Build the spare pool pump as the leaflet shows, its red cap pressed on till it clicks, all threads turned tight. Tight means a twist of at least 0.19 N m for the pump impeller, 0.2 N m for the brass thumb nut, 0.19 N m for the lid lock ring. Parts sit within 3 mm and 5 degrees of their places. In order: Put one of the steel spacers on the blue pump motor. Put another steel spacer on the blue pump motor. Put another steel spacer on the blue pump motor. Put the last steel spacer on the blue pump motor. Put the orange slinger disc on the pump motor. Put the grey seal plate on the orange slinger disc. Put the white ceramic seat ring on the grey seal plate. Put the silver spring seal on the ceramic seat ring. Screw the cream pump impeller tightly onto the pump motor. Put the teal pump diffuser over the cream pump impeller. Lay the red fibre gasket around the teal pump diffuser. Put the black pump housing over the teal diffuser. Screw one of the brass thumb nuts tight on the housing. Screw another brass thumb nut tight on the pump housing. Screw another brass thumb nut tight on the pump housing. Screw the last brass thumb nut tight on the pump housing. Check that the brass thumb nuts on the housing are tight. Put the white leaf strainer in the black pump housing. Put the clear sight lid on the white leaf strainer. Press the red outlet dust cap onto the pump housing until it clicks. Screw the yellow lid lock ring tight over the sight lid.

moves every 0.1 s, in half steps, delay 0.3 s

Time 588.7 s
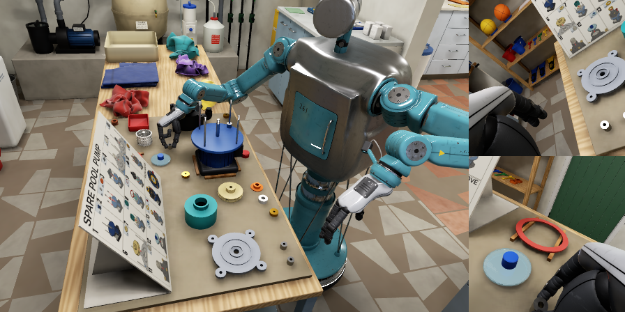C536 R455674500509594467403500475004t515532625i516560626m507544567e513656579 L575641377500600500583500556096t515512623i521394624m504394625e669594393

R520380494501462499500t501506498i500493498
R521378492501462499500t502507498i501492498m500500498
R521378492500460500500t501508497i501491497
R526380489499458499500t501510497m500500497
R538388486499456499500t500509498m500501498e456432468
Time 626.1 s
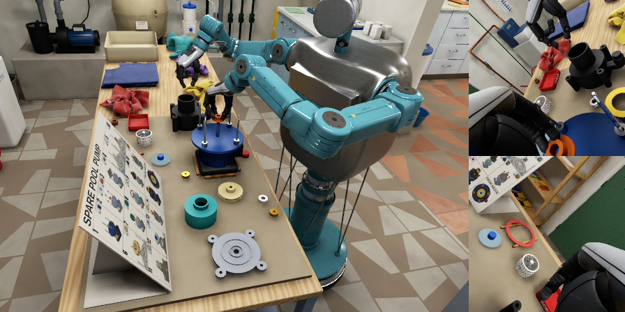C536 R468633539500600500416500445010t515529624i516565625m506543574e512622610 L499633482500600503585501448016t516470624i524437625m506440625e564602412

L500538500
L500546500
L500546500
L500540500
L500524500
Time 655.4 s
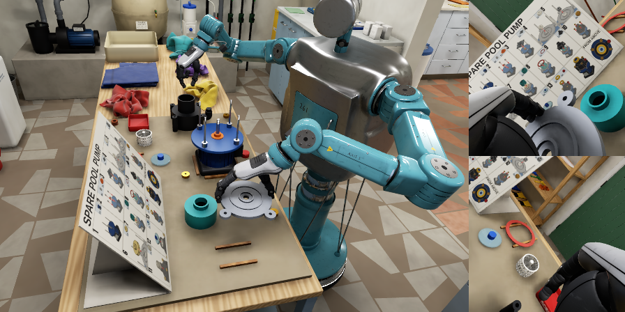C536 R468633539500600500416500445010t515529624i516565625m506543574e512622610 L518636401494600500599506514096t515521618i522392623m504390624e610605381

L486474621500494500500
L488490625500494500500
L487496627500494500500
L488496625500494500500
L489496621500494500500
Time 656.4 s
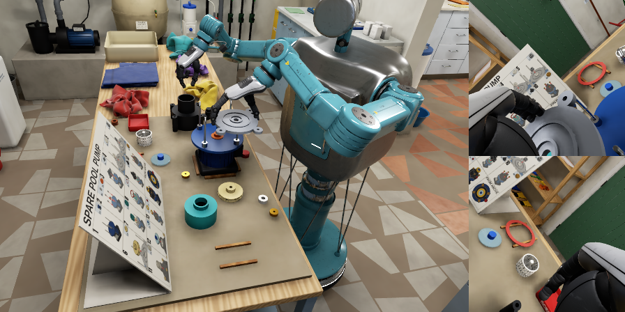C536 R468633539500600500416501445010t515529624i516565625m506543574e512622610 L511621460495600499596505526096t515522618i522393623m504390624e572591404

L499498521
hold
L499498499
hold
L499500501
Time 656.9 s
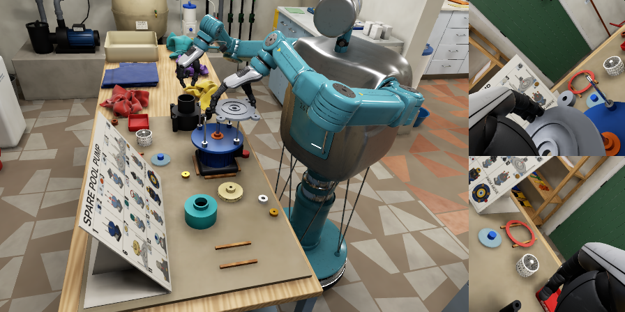C536 R468633539500600500416500445010t515529624i516565625m506543574e512622610 L510620474495600499596505529096t516522618i522393623m504391624e565584415

L486502512
L471502522499498499500
L459504533e478488545
L455504537499498499500e481474550
L462504533e488466546
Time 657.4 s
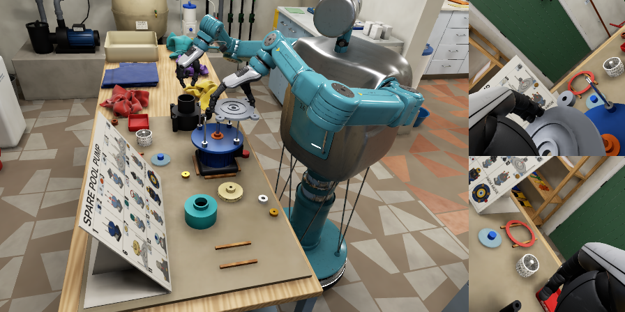C536 R468633539500600500416500445010t515529624i516565625m506543574e512622610 L508621476495600499595505529096t516522618i521393623m504391624e563585418

L470504524e493472534
L483510512500500500500e496486519
L494518503
L500518500t497488503i498521504m503512502
L501518499
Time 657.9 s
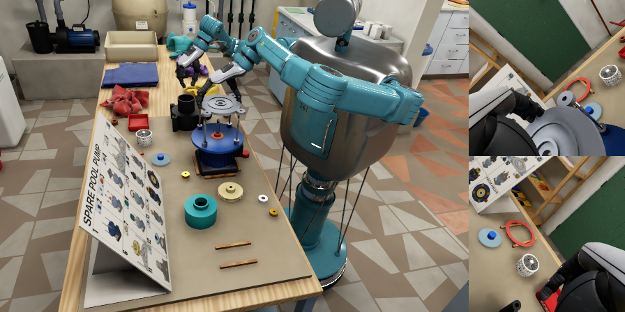C536 R468633539500600500416500445010t515529624i516565625m506543574e512622610 L498622483496600498595504530096t516522618i521393623m504391624e560579428

L500510500
hold
hold
hold
L500514500
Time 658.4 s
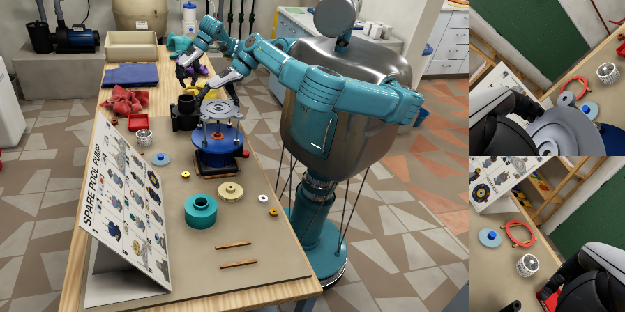C536 R468633539500600500416500445010t515529624i516565625m506543574e512622610 L497626484496600498595504531096t516522618i522393623m505391624e559580428

L500532500
L500542500
L500544500
L500544500
L500544500
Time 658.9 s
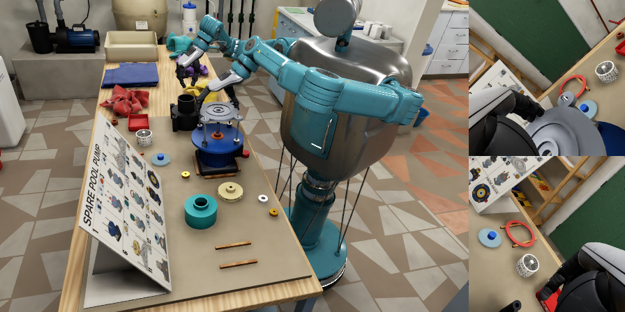C536 R468633539500600500416500445010t515529624i516565625m506543574e512622610 L498631484496600497595504531096t516522618i522393623m505391624e558583428

L500544500
L500542500e494542497
L500534500e496548496
L500526500e498536496
L500512500
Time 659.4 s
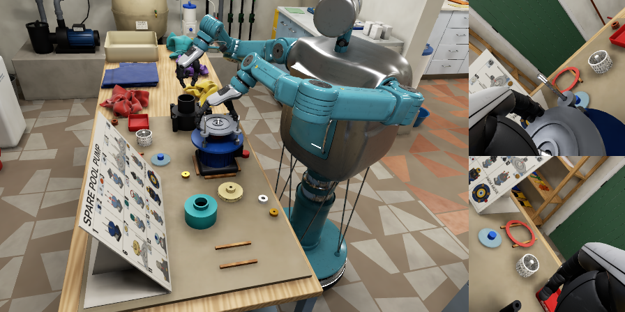C536 R468633539500600500416500445010t515529624i516565625m506543574e512622610 L498643484496600498595504531096t516522618i522393623m505391624e557592427

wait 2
Lt502494503i499510503m501506501
Lt501500500i500500501m500500501
Lt500501499i500499499m500499499
Lt499501499i500499499m500498499
Lt498502498i500499498m500498498
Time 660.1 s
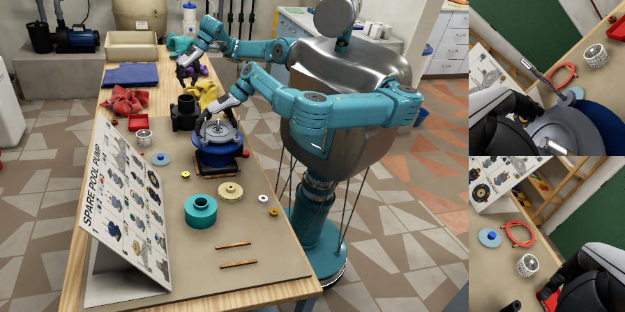C536 R468633539500600500416500445010t515529624i516565625m506543574e512622610 L498648484496600498595504531096t516522618i522393623m505391624e557596427

Lt499502499i500496497m500497498
Lt500505496i499490492m500491494
Lt497504496i499487489
Lt498501498i499491492m500495496
Lt500497501i500497497
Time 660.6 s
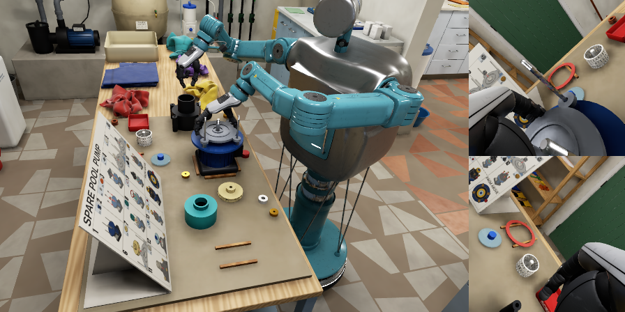C536 R468633539500600500416500445010t515529624i516565625m506543574e512622610 L497647484496600498595505530096t516526616i522391623m504388622e557596427

Li500500502
Li500501502
hold
hold
L500470500
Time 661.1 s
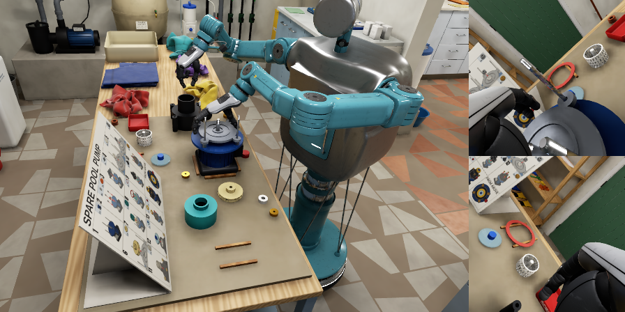C536 R468633539500600500416500445010t515529624i516565625m506543574e512622610 L498648484496600498595504530096t515526614i521380615m504380617e557596427

L500440500
L500432500
L500440500
L500464500
hold
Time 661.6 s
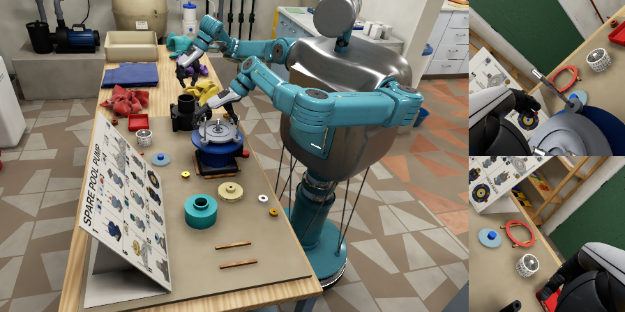C536 R468633539500600500416500445010t515529624i516565625m506543574e512622610 L498639484496600498595504530096t515526615i521380616m504380617e557592427

hold
L500500500
hold
Lt500499502i501502502m500501501
Lt501495504i501506505m501504503
Lt500491506i502511507m501509506
Lt502489506i502511506m502511507
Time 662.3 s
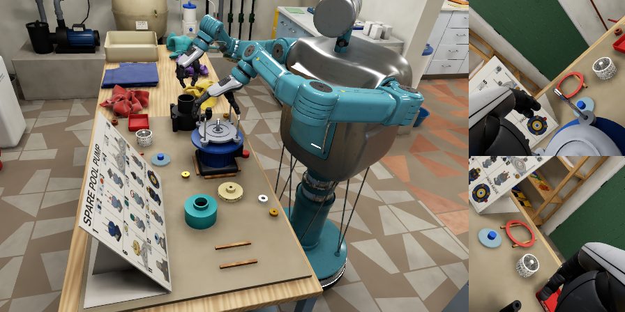C536 R468633539500600500416500445010t515529624i516565625m506543574e512622610 L498633484496600498595504530096t515526615i521380616m504380617e557589427

Lt502491504i501508504m501509505
Lt500494503i501504502
hold
hold
L503472497500506500500t499493501i500503501m500503500e510460495
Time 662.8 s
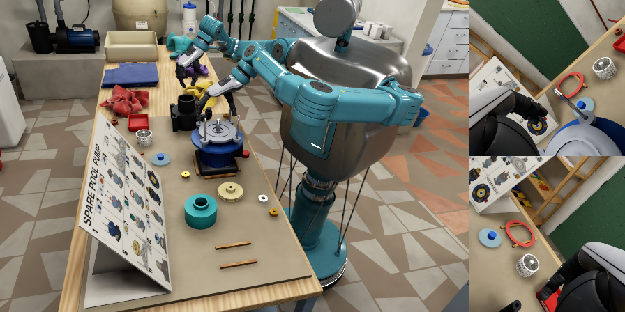C536 R468633539500600500416500445010t515529624i516565625m506543574e512622610 L498633484496600498595504530096t517514622i523393624m506392625e557589427

L509444487500516500500t499488501i500508501m500509500e520442481
L535434459500526500500t499485501i500511501m500513500e541458437
L561444428501534499500t500487500i500512500m500513500e563484400
L577466405501534499500t500488500i500511500m500512500e579512382
L584490398500532497500t500488500i500511500m500512500
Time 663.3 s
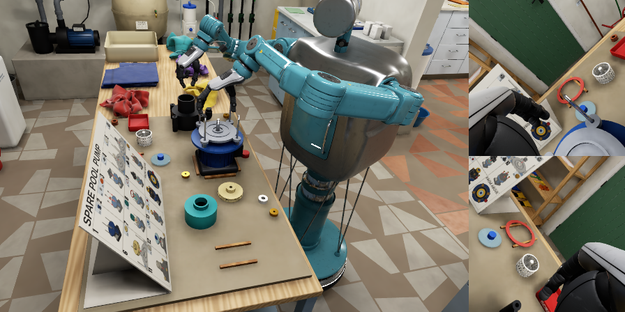C536 R468633539500600500416500445010t515529624i516565625m506543574e512622610 L501624480496600498598504520084t515501624i524402626m506402625e562581421

L585514399501532496500t500487500i500512500m500512500
L584532403501534496500t500495500i500511500m500512500
L574564414500536497500t500497500i500510500m500506500
L559592427498534496500t500498500i500505500m500505500
L546612444500532494500i500503500m500503500
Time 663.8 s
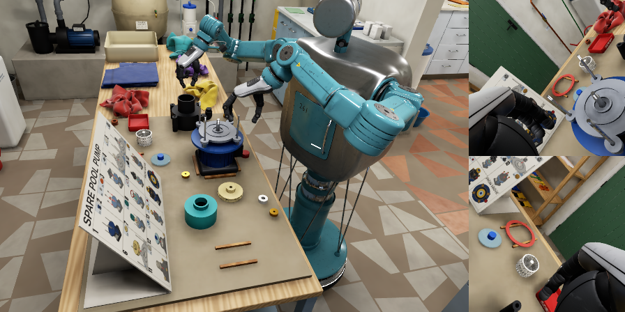C536 R468633539500600500417500445010t515529624i516565625m506543574e512622610 L523622454497600500599503489047t515483624i524421626m506421625e588589391

L538620456500532497500t500501500m501500500e581564477
L534624460500530497500t500495499i500504499m500502499e573558486
L531616463500528497500t500498500i500501500m500501500e561548493
L524594471499522499500t500496500i500502500m500502500e544534497
L516566480500516500500t501491499i499503500m500504500
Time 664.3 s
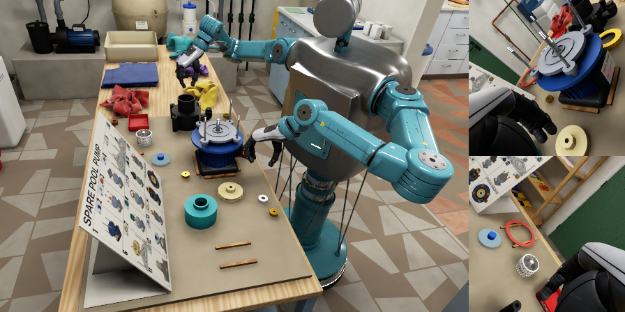C536 R468633539500600500416500445010t515529624i516565625m506543574e512622610 L534648440499600500592501462042t515482624i524426626m506425625e609605382

L508534488t500501500i500499500m500500501
Lt500503500
Lm500498500
L500500500
L499502501
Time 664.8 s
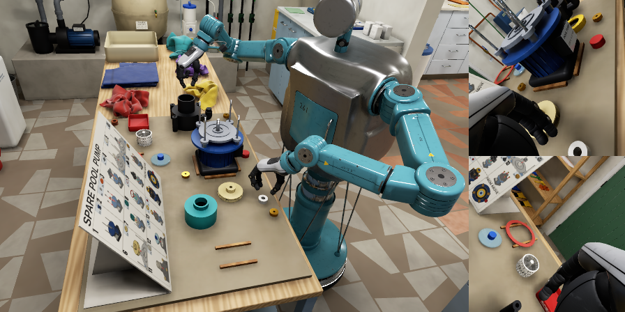C536 R468633539500600500416500445010t515529624i516565625m506543574e512622610 L539666435499600501586501448035t515478624i524428625m506427626e619613381

L499516507
L498530511499500499500
L496540513
L496544513
L499540510500502500500
L500532506
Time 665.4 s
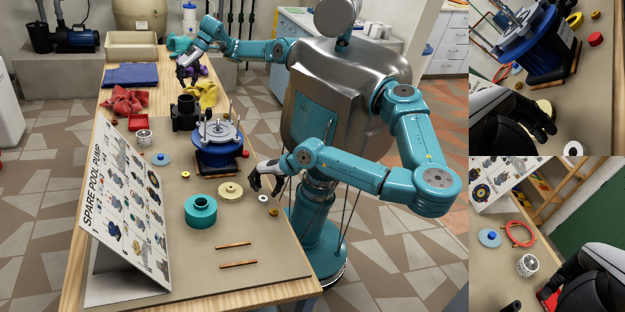C536 R468633539500600500416500445010t515529624i516565625m506543574e512622610 L539671436500600500586500448038t515480624i524427625m506427625e617616382

L500518500
hold
hold
Lt500497500i500503500m500502500
Lt500495500i500505500m500504500
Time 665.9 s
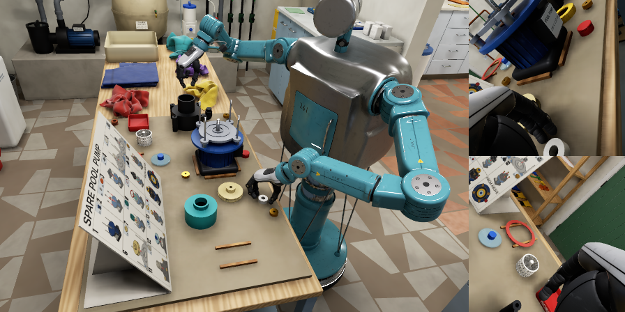C536 R468633539500600500416500445010t515529624i516565625m506543574e512622610 L538679438500600500585500448038t515480624i524427625m506427625e616620383

Li500505500m500504500
Lt500496500i500505500m500504500
Lt500496500i500505500m500504500
Li500505500m500504500
Lt500501500i500501500m500504500
Lm500504500
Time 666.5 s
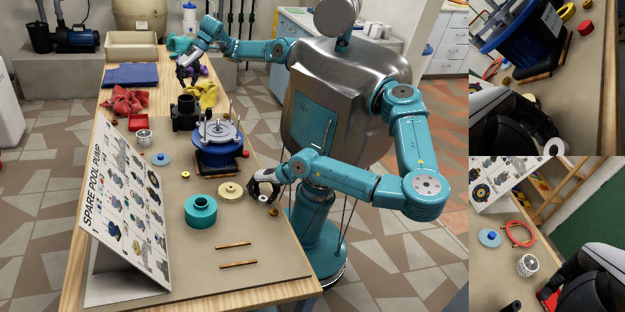C536 R468633539500600500416500445010t515529624i516565625m506543574e512622610 L538679438500600500585500448027t515475624i524433625m506431625e616620383

Lt500499500i500502500m500499500
Lt500494499i499504499m500500499
Lt501490498i499505499m500502499
hold
Lt501494499
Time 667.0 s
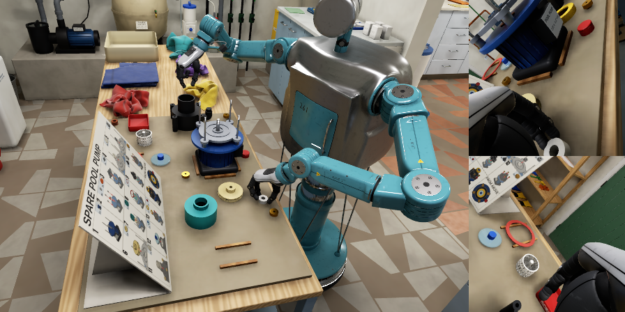C536 R468633539500600500416500445010t515529624i516565625m506543574e512622610 L538679438500600500585500448026t515476624i524435626m506435625e616620383

Lt501493499
hold
hold
L497472503
L495440506
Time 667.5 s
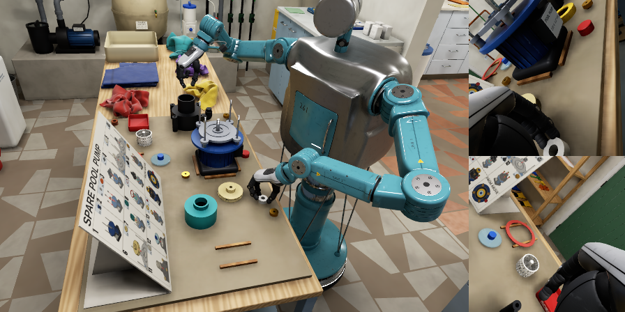C536 R468633539500600500416500445010t515529624i516565625m506543574e512622610 L538679438500600500585500448023t515474624i524436626m506435625e616620383

L488408513
L480388522e463448496
L474378528e453440500
L474376531e452438505
L476374529
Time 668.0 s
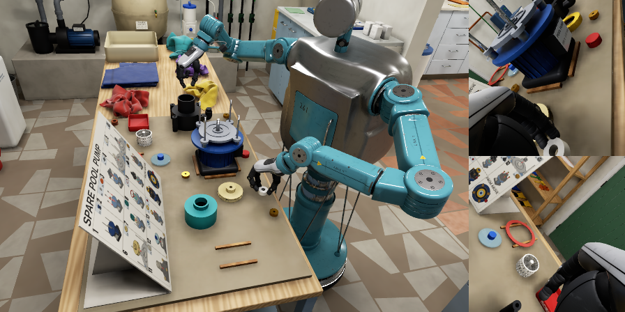C536 R468633539500600500416500445010t515529624i516565625m506543574e512622610 L537664440500600500585500448023t515473624i524436626m506435625e612612382

L473376529
L465382538
L454392553
L438420570e414442552
L424450585e405454567
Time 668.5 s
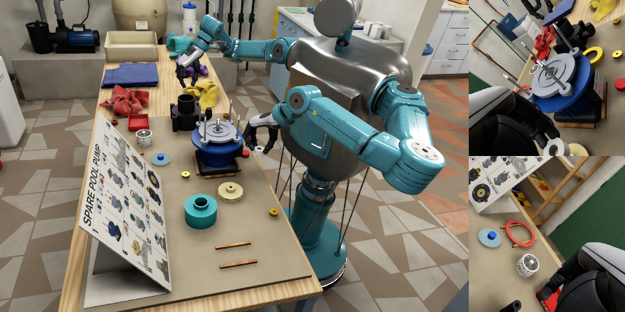C536 R468633539500600500416500445010t515529624i516565625m506543574e512622610 L529631448500600500585500448023t515473624i524436626m506435625e598595386

L417478592m500503499e408468576
L415500595t501492498i499505499
L421530588t501490497i499506498m500504498
L434556575
L459566544
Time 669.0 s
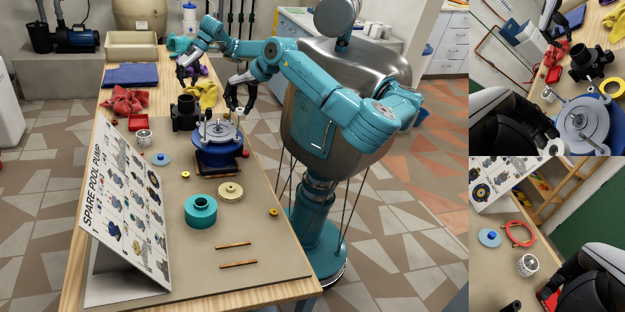C536 R468633539500600500416500445010t515529624i516565625m506543574e512622610 L511615469501600500585499447023t515473624i524436626m506435625e573584404

L484558515t501490498
L497536500
hold
L500504500
hold
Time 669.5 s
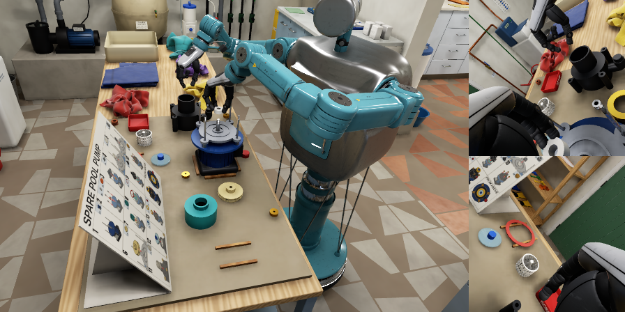C536 R468633539500600500416500445010t515529624i516565625m506543574e512622610 L499628482501600500585499448023t515473624i524436625m506435624e565591413

hold
hold
L500508500501500499500
L500516500
L500520500501500499500
